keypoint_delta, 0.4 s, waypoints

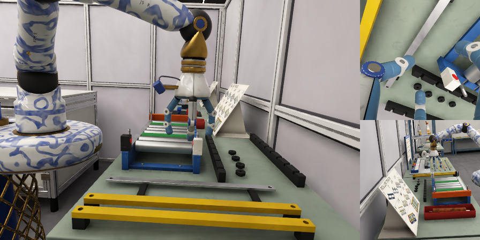R 31 135 527, 0 100 1, -1 -1 100, 75, tips 0 -17 147, 51 30 147, -52 30 147. Base. Camera 286, 1 19 98, 100 -4 0

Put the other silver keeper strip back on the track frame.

R506596490497500502506502493t500500499i501499500m500500500 B500500500
